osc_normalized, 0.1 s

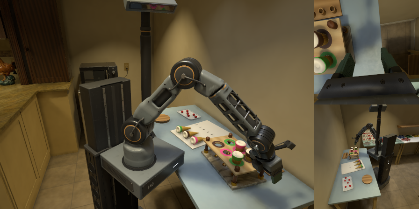R 524 256 1021, 21 39 -90, 88 -47 0, 66. Base. Camera 582 -451 1522, -63 69 -37, 74 68 1

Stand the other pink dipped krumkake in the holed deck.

[0.004, -0.007, -0.002, 0.000, 0.000, 0.000, -0.41, -0.111, 0.002, -0.059]
